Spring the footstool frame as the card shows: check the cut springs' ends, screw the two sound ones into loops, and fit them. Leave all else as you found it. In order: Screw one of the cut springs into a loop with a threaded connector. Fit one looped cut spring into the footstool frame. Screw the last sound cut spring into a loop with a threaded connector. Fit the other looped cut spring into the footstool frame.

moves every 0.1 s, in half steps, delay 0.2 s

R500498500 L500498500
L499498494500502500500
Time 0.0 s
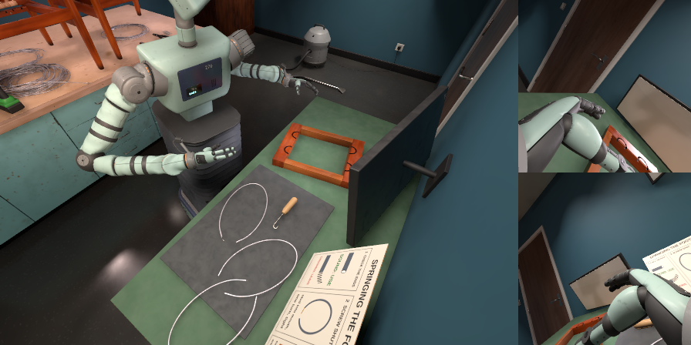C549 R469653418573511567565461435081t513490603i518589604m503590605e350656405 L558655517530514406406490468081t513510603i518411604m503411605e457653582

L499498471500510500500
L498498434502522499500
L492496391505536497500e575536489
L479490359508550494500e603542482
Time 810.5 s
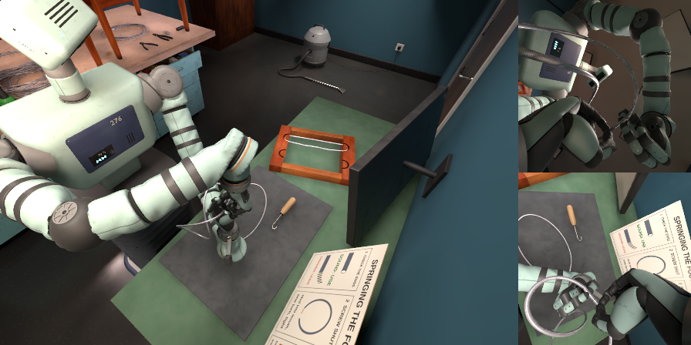C549 R479628335436577501575563478000t515531592i516542592m506538552e425590305 L480628343548413507581542459000t515468591i516458592m506462553e448658395

R495482497503486486500 L494480499506488485500e533492510
R495482497503486486500 L492480500506488483500e532490512
R493482496501486486500 L492482498506488483500e528492511
R494482499499486487500t502524481i505480481 L492482498506488483500
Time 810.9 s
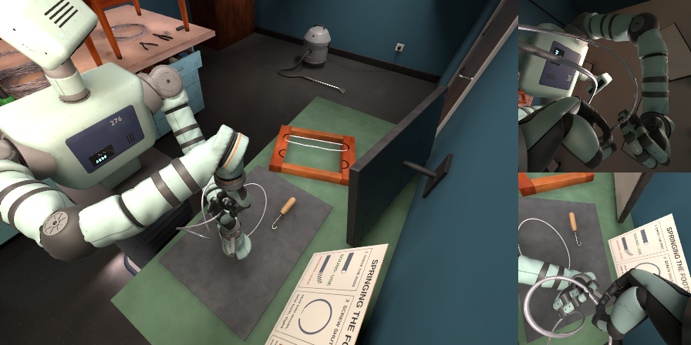C549 R479625334444583497582555487000t515531593i516542592m506538552e422591300 L479625342538408507589534468000t515468591i516458592m506462553e454657397

R494482499499486487500t502522483i505482484m500500501 L492482498506490483500
R494482499499486487500t501519486i504484487 L494482499506490483500
R493484496499486487500t500516488i503486489m500499502 L492484498506490483500
R493484496501486488500 L492484498508490483500
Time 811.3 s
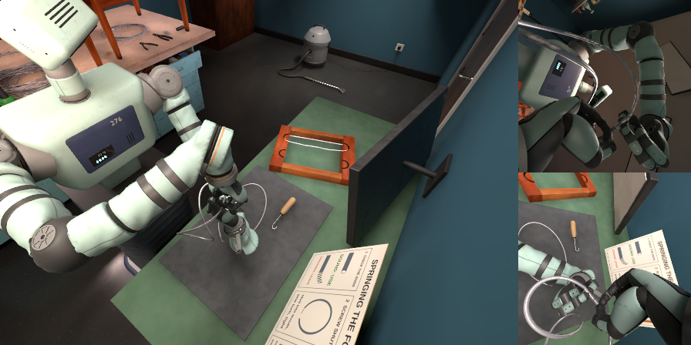C549 R478623333453588491588547495000t515531593i516542592m506538553e421592297 L478622341527404506594525476000t515468591i516458592m506462553e458656399

R492482498499488487500 L492484498508490483500
R492482498499488485500 L494486499508488483500e523492514
R492484498499488485500m500500502 L494486499508488483500i504517487e529488517
R492484498497488487500 L492488498506490483500e525490514
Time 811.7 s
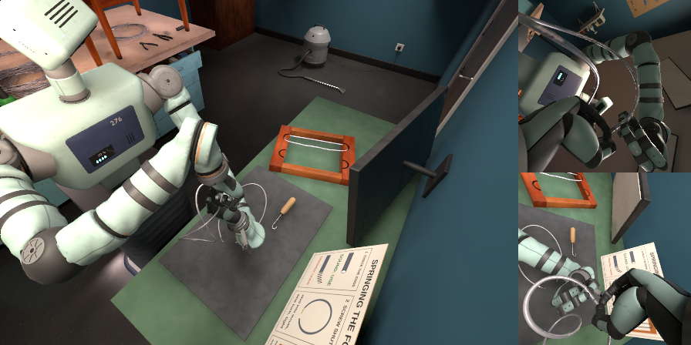C549 R478620332463592487593537503000t515531593i516542592m506537554e418594293 L477619340514401503598514486000t515468591i516458592m506462553e461656402

R492484498497486487500 L492488498506490483500
R492484498495486486500 L493488496506488483500
R492482498496488485500 L493488496504488483500
R490484498496488485500e492522492 L493488496504488483500
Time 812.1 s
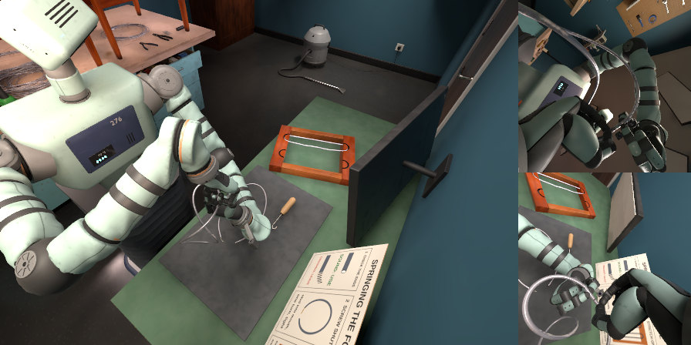C549 R477617331477596482596526513000t515531593i516542592m506537556e415598289 L475616339500400499600500497000t515468591i516458592m506462553e466654406

R490484498495488486500e493522494 L493488496502488482500
R492484500495488486500 L494490499500488484500
R492484500493488486500 L494490499500488484500
R490484500493488486500 L495490497498488483500
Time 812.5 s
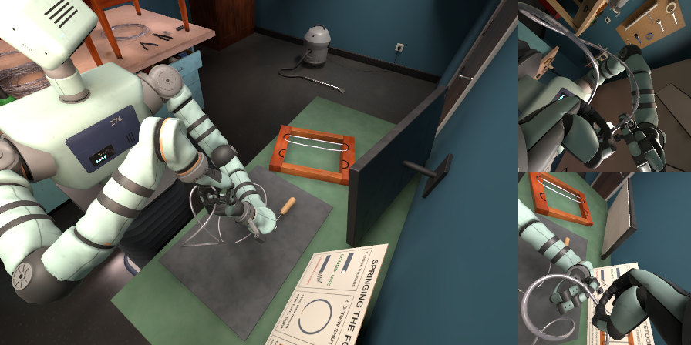C549 R476615330489597478597516520000t515531593i516542592m506537556e414601288 L473614338488401497599488505000t515468591i516458592m506462553e469653407

R490486500493490486500 L495490497496488483500
R490486500493490486500 L494492499496488485500
R489486502491488486500 L494492499496490485500
R491486502491488486500 L496492499494490484500
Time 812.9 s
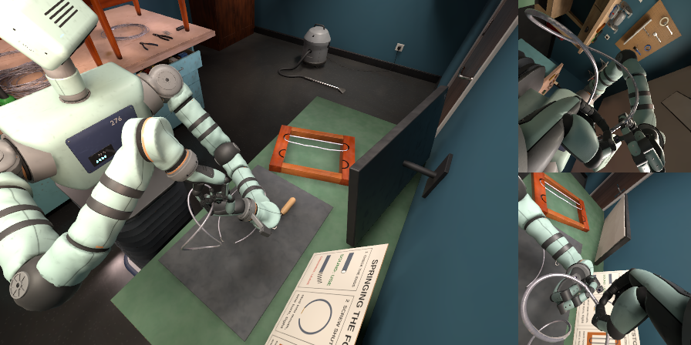C549 R475612330502596473596506527000t515531593i516542592m506537556e412604286 L472613337476403498596476515000t515468591i516458592m506462553e471651408

R491486504491490486500t500518487 L496492499494488484500
R491486504491490487500 L496492499494488484500
R490486506491490487500e498518501 L496492501492488484500
R490486506489490487500 L496492501492488484500
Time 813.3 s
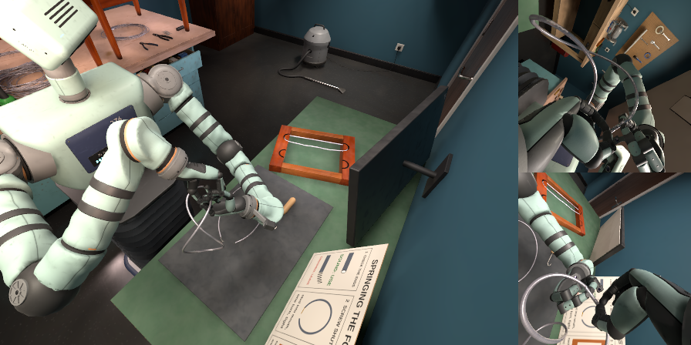C549 R474610330515593468594497535000t515531593i516542592m506537556e410607285 L471611336464407501591466524000t515468591i516458592m506462553e474649409

R490488506489490487500 L498494501492490484500
R491492504490490489500 L498496501493490486500
R493494504493494494500t501519486i504485488m500500499 Lt506477477i504517488
R495496503499498498500 L500498500500498498500
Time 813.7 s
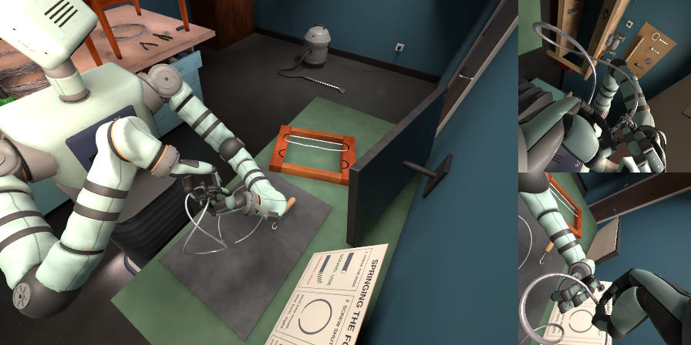C549 R473608330527589462590490542000t515531593i516542592m506537556e409611285 L469610336453412504583457535000t515468591i516458592m506462553e476647410

Rt501520485i504484488
hold
Rt501521484i504483487
L500498502500500500500
Rt502522482i505482485 L500498502493502496500
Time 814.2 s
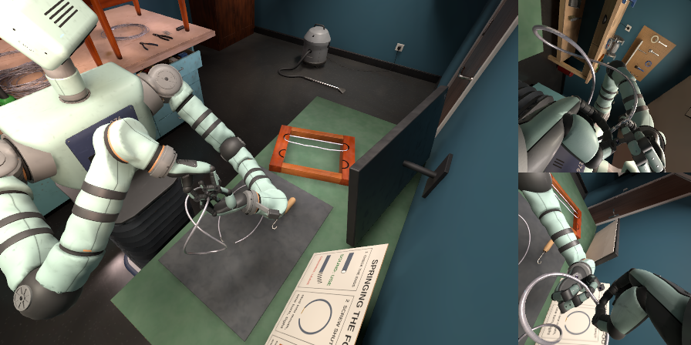C549 R473608330529588462589489543000t515531593i516542592m506537555e408612284 L469610336451413504582455537000t515468591i516458592m506462553e477646410

L500498500487506493500
L500498498486508490500
Rt502523481i505481484m500501499 L500498498486508490500
L500496500489506493500
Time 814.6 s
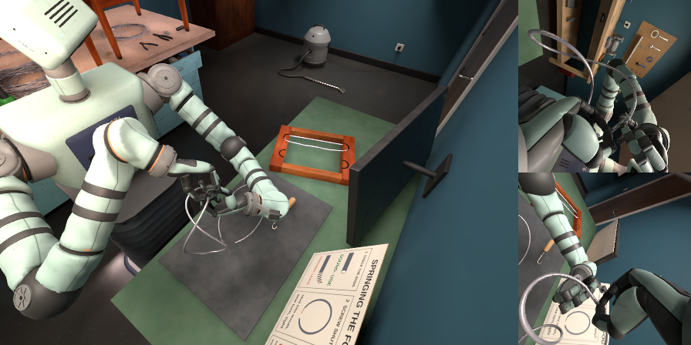C549 R473608330530588462589489543000t515531593i516542592m506537555e409612284 L469610336447416511581455537000t515468591i516458592m506462553e478644408

L500496502493504494500
hold
L497496503498502500500
hold
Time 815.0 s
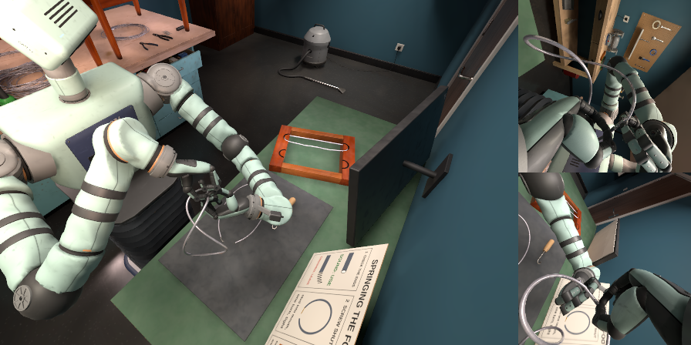C549 R473608330530587462589489543000t515531593i516542593m506538554e409612284 L470610336444420519580453538000t515468591i516458592m506462553e480639404

hold
Rt502522482i505482485 L498496501
L496494501
Rt501520484i504483487
Rt500518486i503486489
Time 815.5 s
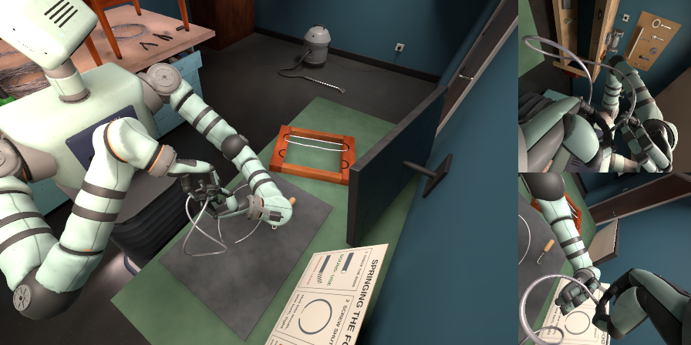C549 R473608330530588462589489543000t515531593i516542592m506538554e409612284 L470610336444420520580453538000t515468591i516458592m506462553e480638404

Rt500515489i503488492m500499501
Rt499512491i502491494m500499502
R498498501498498500500t499509494i501494496 L495496503500500498500
R495498503495496497500t499507495i501495497m500500503 L495498503498496493500
R495500503491496496500 L496498501495492488500
R495500503491496494500m500500502 L496498501493490486500
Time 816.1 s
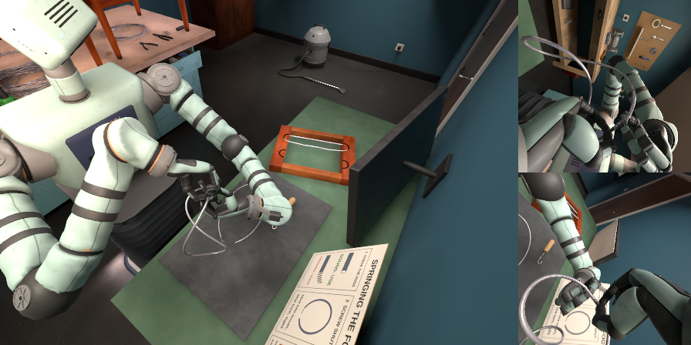C549 R473608330530587462589489544000t515531592i516542592m506537556e409612284 L469610336444420520580453538000t515468591i516458592m506462553e480639404

R495498503491496494500 L496500501493490486500
R495498503489496493500m500500501 L496498499493490488500
R495498503489496493500 L498498500491490487500t505478479i503515490
R495498503491498494500 L498498500493490486500t505477476i504517487
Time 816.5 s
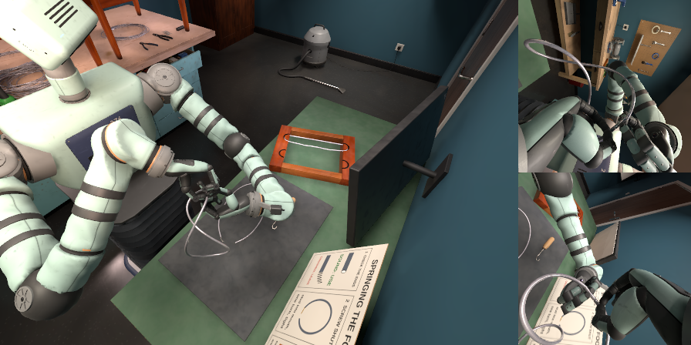C549 R473608330535583457587488547000t515530592i516542592m506537558e408613284 L469611336435427519572448546000t515468591i516458592m506462553e481638406

R498498501491498494500 L498498500493490486500
R498498501489496495500 L498498500493490486500
R495496503489496495500t500508495e501512504 L498496500493490486500
R495496503489498493500 L498496500491490486500
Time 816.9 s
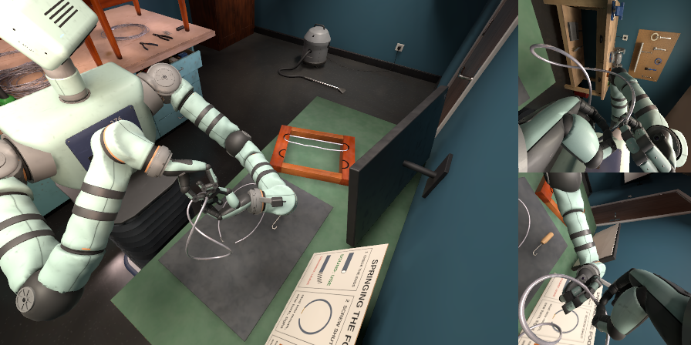C549 R473608330540578452586487550000t515530592i516542592m506537559e408614284 L469612336426435518563444554000t515468591i516458592m506462553e483637408

R498498501489498493500 L499498498491490487500
R498496501489498495500 L499496498493490488500
R498496501489498495500 L499496498493490488500
R498496501489498493500 L500496498493488488500
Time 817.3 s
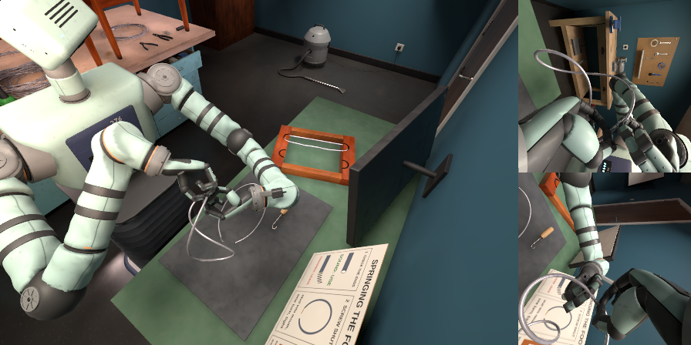C549 R473608330544572447584488553000t515530592i516542592m506537559e408616285 L469612335419444516552442563000t515468591i516458592m506462553e484637409

R498496501489498493500 L500494498491488487500
R498496501489500495500 L500494498491490487500
R497494503489500495500 L500494498493490488500
R497494503489498493500 L500494500491490487500
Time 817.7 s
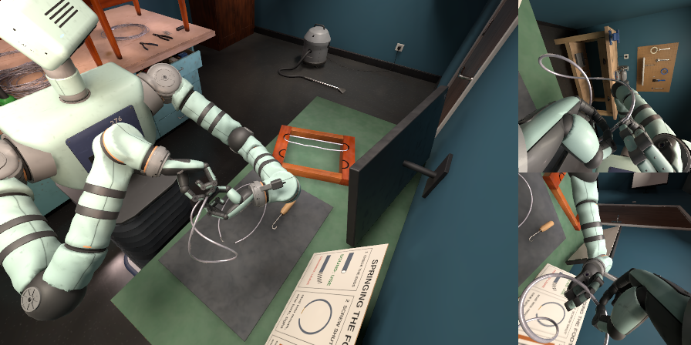C549 R473607330548565442582488555000t515530592i516542592m506537559e407617285 L469612334412453512540442571000t515468590i516458592m506462553e485637411

R497494503489498493500 L500494500491490487500
R497494503489500495500 L499494498492490490500
R497494503489500495500 L500492498490488489500t505478479i503515490
R497492503489498495500 L500492500490488489500t505477477i504517488
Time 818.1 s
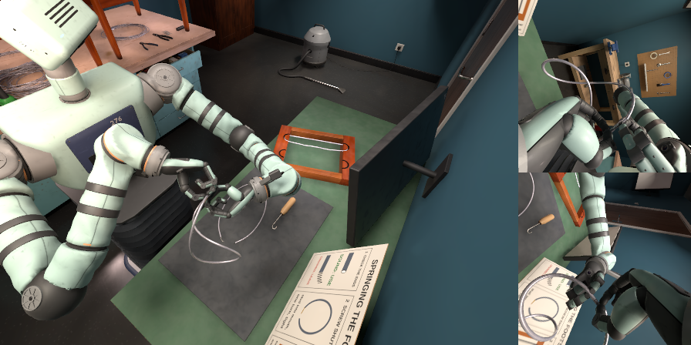C549 R473606330552558437582489557000t515530592i516542592m506537559e408617285 L469612334408463508529444577000t515468590i516458592m506462553e485636413

R497492503489498495500 L500492500490488489500
R497492503489500493500 L500492500490488489500
R497492503489500493500 L500492500492488490500
R497494503489500495500 L500492500492488490500
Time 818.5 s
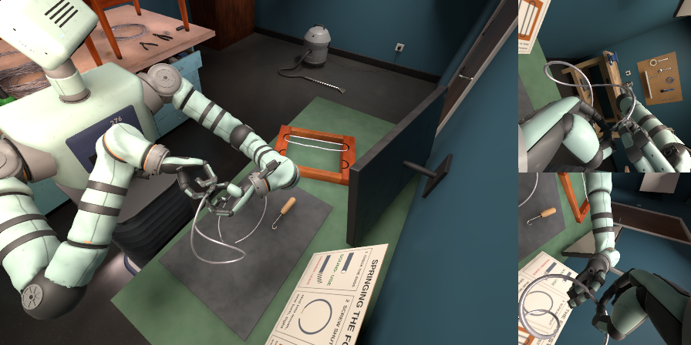C549 R473605330554551433581491558000t514530592i516542592m506537559e408616285 L470611333404471502517448583000t515468591i516458592m506462553e485638416

R497494503491500496500 L500492500492488490500
hold
hold
hold
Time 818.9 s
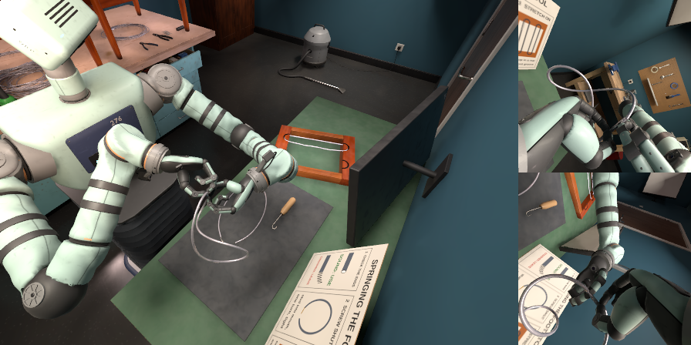C549 R473604330556543429580492559000t514530592i516542592m506537559e408615285 L470611333402479494504453588000t515468591i516458592m506462553e485639419

hold
hold
hold
R500498500496502501500 L500498498499492498500
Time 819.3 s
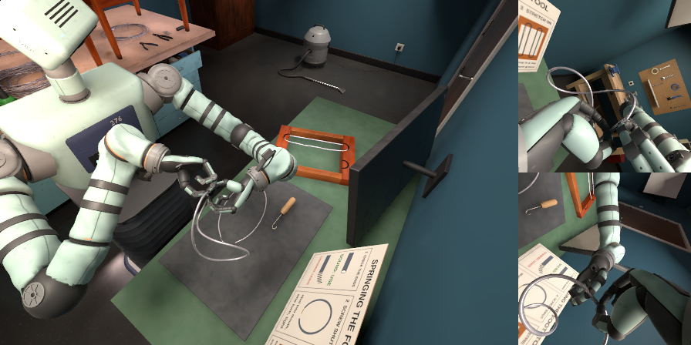C549 R473604330556543429580492559000t514530592i516542592m506537559e408615285 L470611333402479494504453588000t515468591i516458592m506462553e485639419

R502498499494504501500 L503498497495486495500
R502496499492504500500 L503496497493484494500
R502496499490504500500 L503496495491486496500
R502498500488504499500t501508495 L503498495491486496500t505478478i503515490e488518499
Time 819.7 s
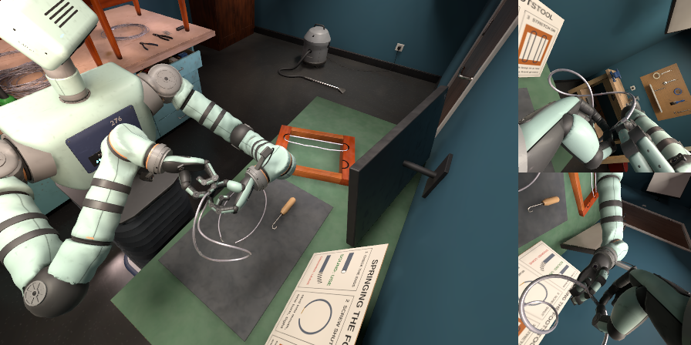C549 R474604330554540426582495557000t514530592i516542592m506537559e409615286 L471611332403482486495456590000t515468591i516458592m506462553e484641420

R500498500488502499500 L503498495489486495500i504516489
R500498498488502497500 L503498495489488495500t505477476i504517488
R500498500486504497500 L503498495489488495500
R500498500486504499500 L503498495489488495500
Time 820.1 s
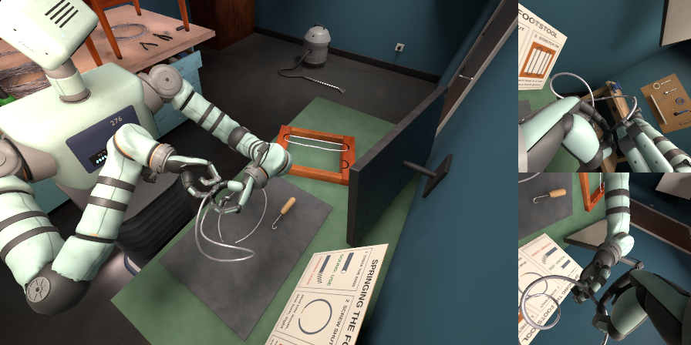C549 R475604329553534422583499556000t514530592i516542592m506537559e410614286 L472611331404484479486463592000t515468591i516458592m506462553e482644421

R500498500486502499500 L503496495489488495500
R500498500486502499500 L503496495488488497500
R500498500488504499500 L503498495488486497500
R500498500488504497500 L503498495488486497500
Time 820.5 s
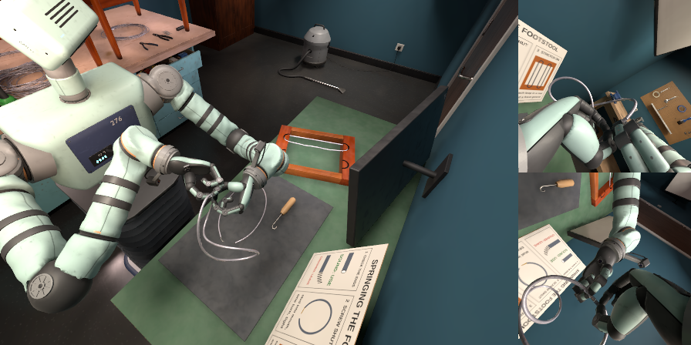C549 R476604328551524418584504554000t514530592i516542592m506537559e411613287 L473611329406485470475473593000t515468591i516458592m506462553e479648422

R502498500488504497500 L503498495488486497500
R502498500490504500500 L503496495490486498500
R500496498492504498500 L503496495494484499500
R500498498494504499500 L503498495496482499500
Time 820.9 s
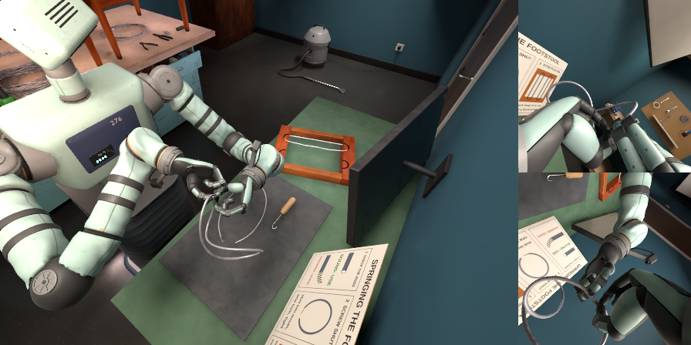C549 R477604328549517415586507551000t514530592i516542592m506537559e412612288 L474611328409485463465481592000t515468591i516458592m506462553e477651422

R502498499 L503498497498482500500
R502496499500504500500 L505496497500482500500
R502496499500506500500 L505496497500482500500
R502496499 L505498497500482500500
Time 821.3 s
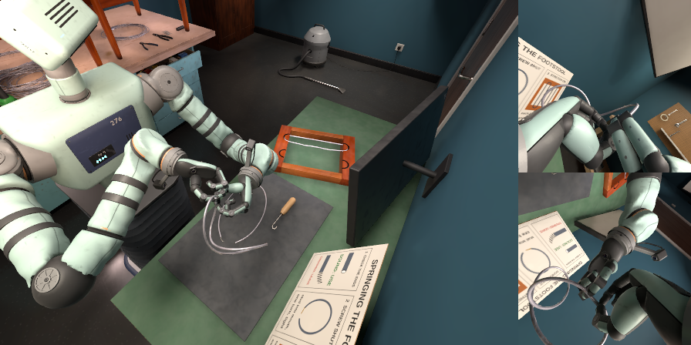C549 R479604327547514413587509548000t514530592i516542592m506537559e412612289 L476611326414485451453484587000t515468591i516458592m506462553e474654424

R502496499500504500500 L505498497500482500500
R502496499500506498500 L503498495500482500500
R500496498 L503498497502484500500
R498496500500502500500 L502496499501490502500
